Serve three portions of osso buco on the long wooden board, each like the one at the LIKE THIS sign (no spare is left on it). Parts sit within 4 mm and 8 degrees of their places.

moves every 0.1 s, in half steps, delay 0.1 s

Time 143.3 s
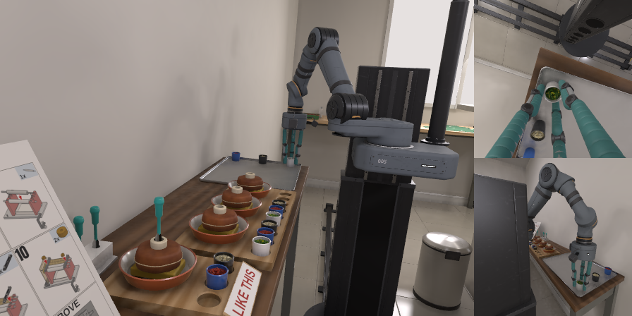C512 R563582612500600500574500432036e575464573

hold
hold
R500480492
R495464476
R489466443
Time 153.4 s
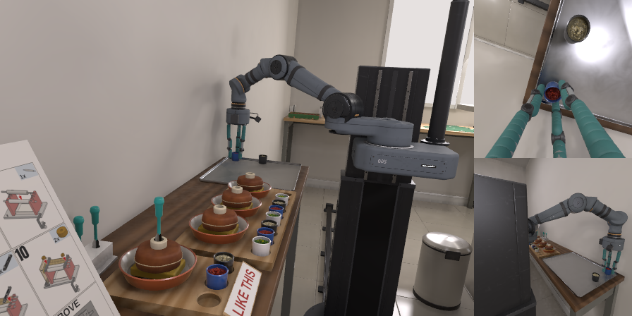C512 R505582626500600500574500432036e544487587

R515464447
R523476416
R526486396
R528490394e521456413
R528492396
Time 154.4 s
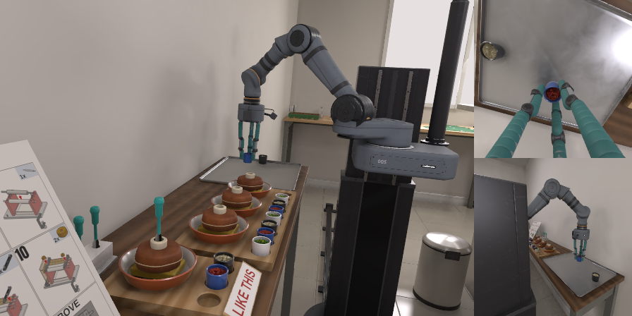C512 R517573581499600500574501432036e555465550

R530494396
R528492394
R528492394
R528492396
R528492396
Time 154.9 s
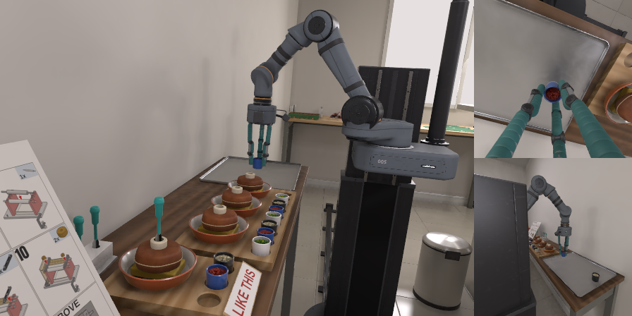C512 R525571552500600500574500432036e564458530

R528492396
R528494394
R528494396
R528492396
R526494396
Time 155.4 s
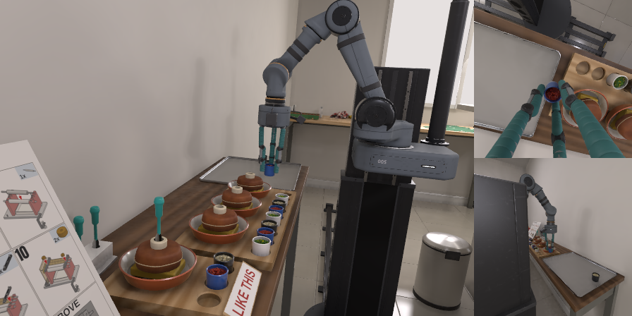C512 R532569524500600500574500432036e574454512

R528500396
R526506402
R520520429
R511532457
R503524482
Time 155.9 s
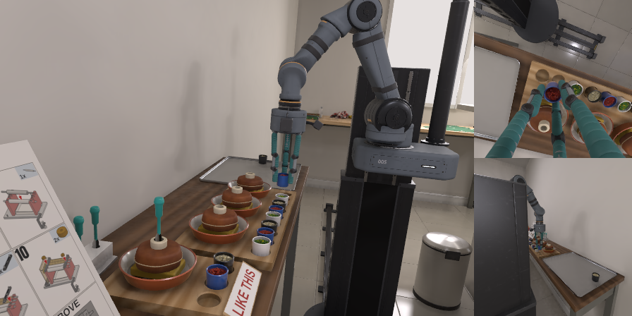C512 R539570498500600501574501432036e581454499

hold
hold
hold
R500518502
R500534502498500500500
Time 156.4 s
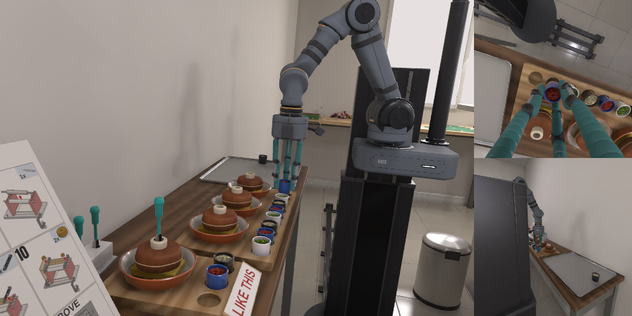C512 R540573495500600500574500432036e579455497

R502534502
R502524502
R500514500
R500504500
hold
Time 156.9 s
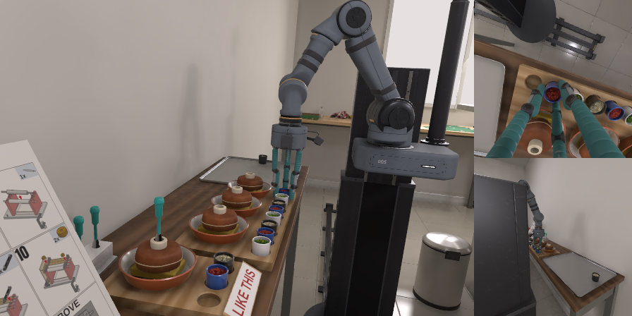C512 R540580496500600499574499432036e574458498

hold
R500500500500500500509
hold
hold
hold
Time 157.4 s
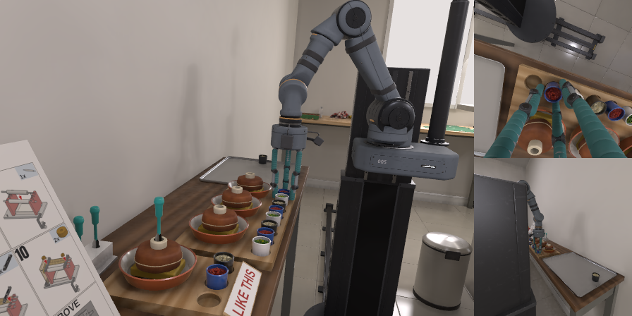C512 R540581496500600499574499432045e574458498

R500496500
R500472502
R500446508
R498432532
R498436562500500498509
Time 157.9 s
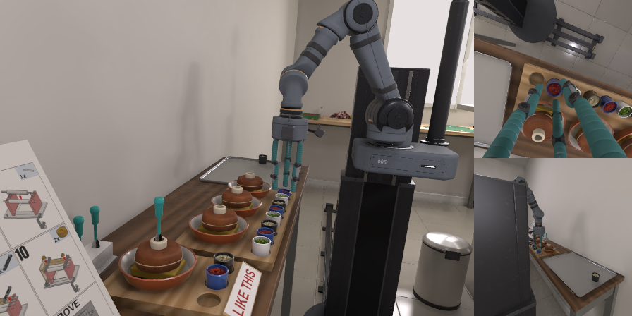C512 R540571499499600499574500432045e581454500

R495458588
R494480605
R495496613
R497504612
R497506612502500500500
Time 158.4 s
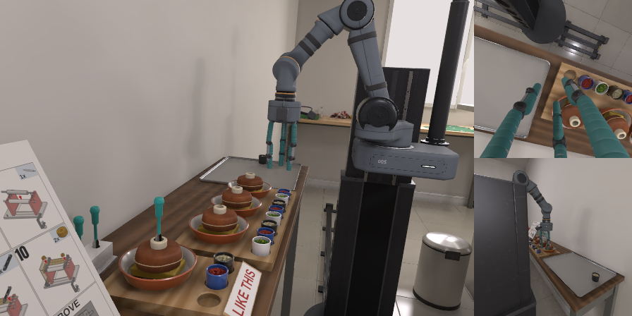C512 R538565523500600498574499432054e582451510

R495506611
R495506611
R495506613
R495504613
R495504613
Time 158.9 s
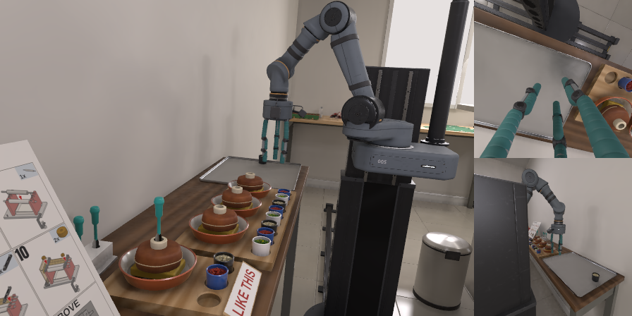C512 R537566554500600498574499432054e574453527

R495504611
R495506611
R495506611
R495506613
R495504611
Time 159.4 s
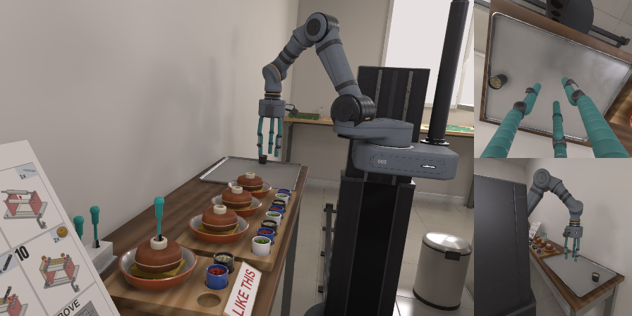C512 R536568584501600498574498432054e567458548

R495504611
R495506611
R494508607
R495512584
R497516558504500502500
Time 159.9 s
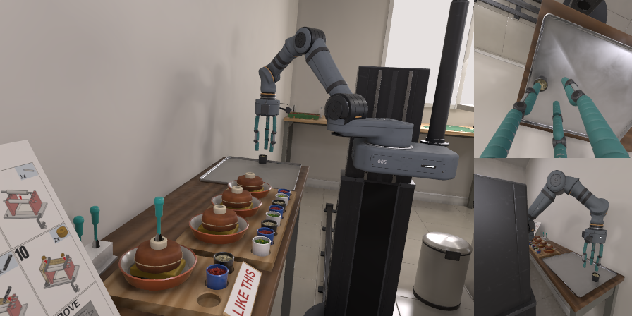C512 R534570614501600498574498432054e563465570

R498510530
hold
hold
hold
R498524498500500500495
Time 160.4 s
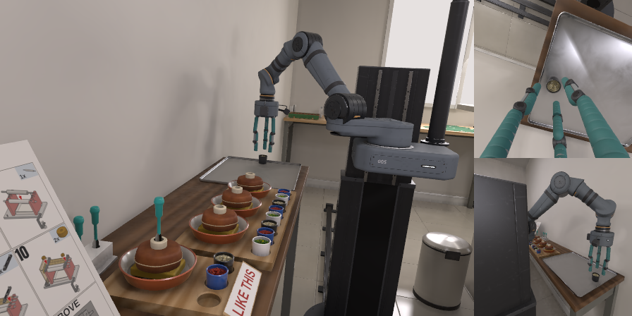C512 R534571620500600500574500432054e562468576

R496548498
R496554498
R498542500
R500522500
hold
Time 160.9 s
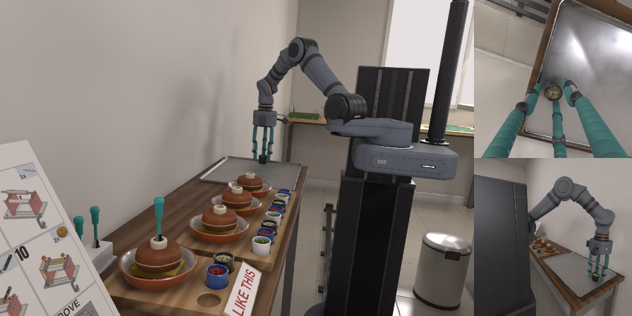C512 R533582619501600500574499433049e559473579

R500500500
R500500500500500500486
hold
hold
hold
R500500500500500500496
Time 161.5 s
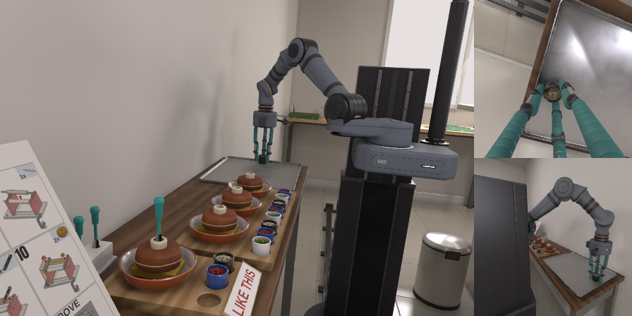C512 R533582619501600500574499433037e559473579

hold
hold
R502482492
R503464480
R505466446
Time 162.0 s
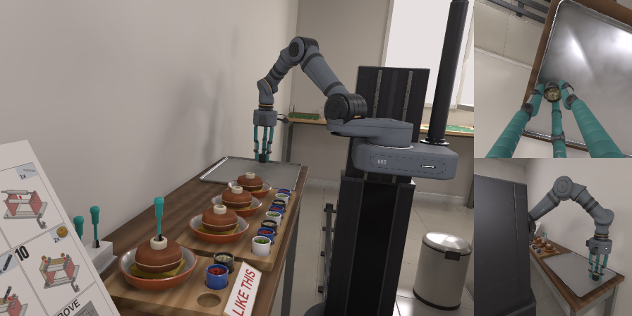C512 R533580618500600500574500433036e560472578

R507478413
R508488397e513470415
R508492393
R510496393
R510496393
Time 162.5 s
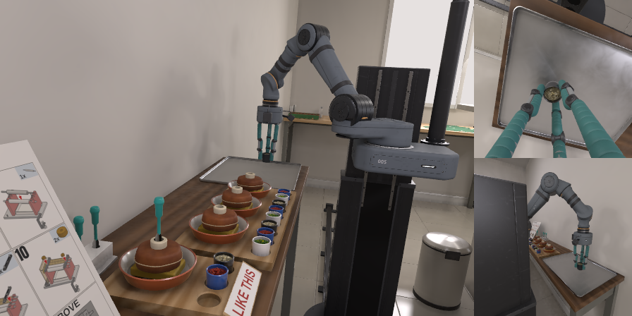C512 R535575594500600501574500433036e563464559

R510494393
R510494393
R510496393
R509496391
R509494391
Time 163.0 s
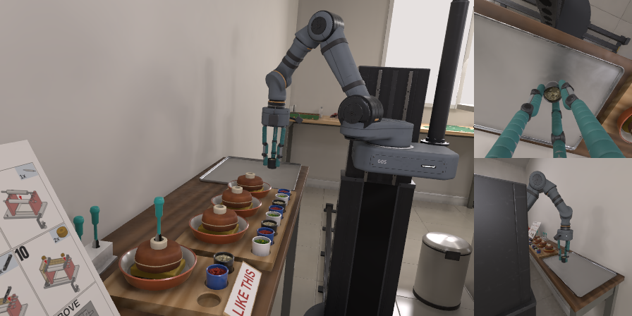C512 R538574564500600500574500433036e568458539

R510494393
R508494393
R508494393
R510496393
R510496393
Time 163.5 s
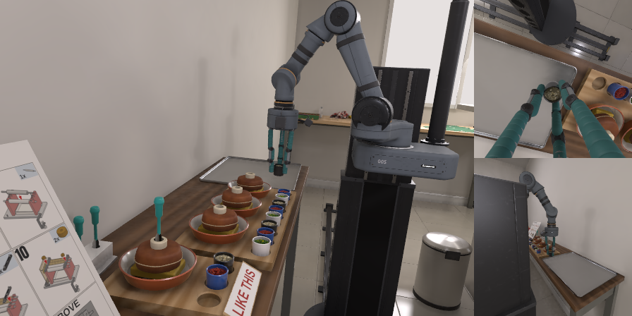C512 R541572532500600501574500432036e577454516

R510496393
R508496399
R507504419
R505510444
R502508472
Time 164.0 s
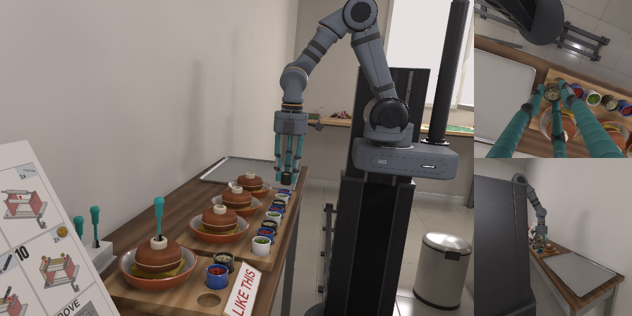C512 R543572509500600501574500433036e581453504

R500502492
hold
hold
R500518500
R500536500
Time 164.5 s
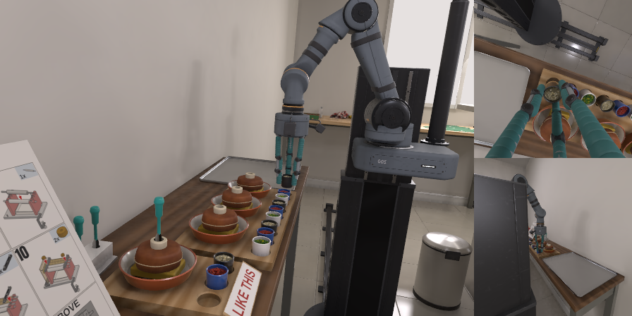C512 R543574507500600500574500433036e580454503

R500536500
R500526500
R500512500500502500500
R500504500
hold
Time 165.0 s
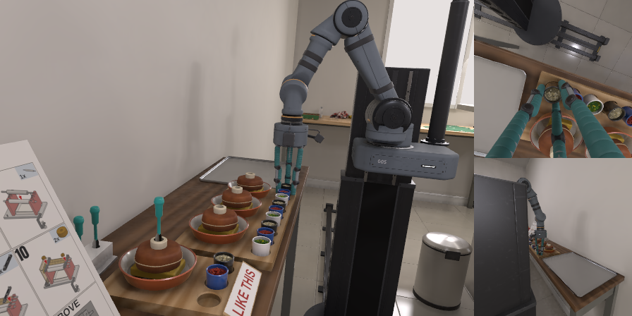C512 R543580507501600500573499432036e575457503

hold
R500500500500498500509
hold
R500500500500500500500
hold
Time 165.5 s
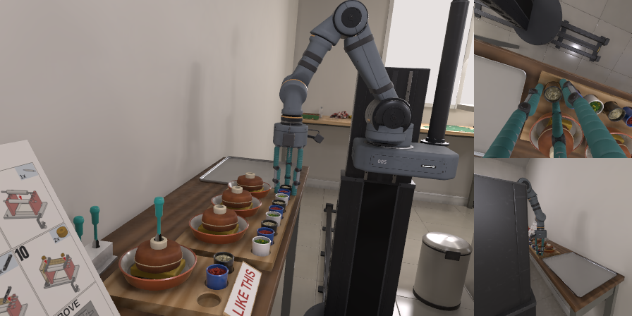C512 R543581507501600500574499433045e575457503

R500494500
R500468500
R500442500500500500487
R500432500
R500440500
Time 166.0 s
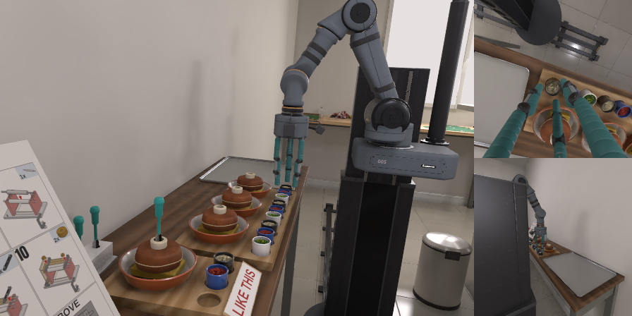C512 R543572507500600500574500432043e580454503

R500464500
R500488500
hold
hold
hold
